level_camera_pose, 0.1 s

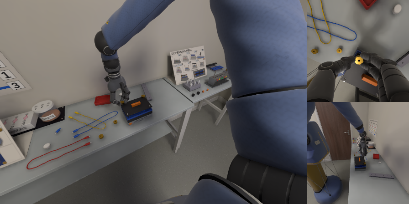R -203 470 534, 0 100 0, 55 0 84, 13, tips 0 -18 176, 15 16 177, -15 18 178. Base. Camera 591, 0 66 75, 100 0 0
R449617383500600500555500584013t500500500i500500500m500500500 B500500500

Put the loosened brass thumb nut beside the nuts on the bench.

R449617383500600500546500589000t500509497i500494498m500492498
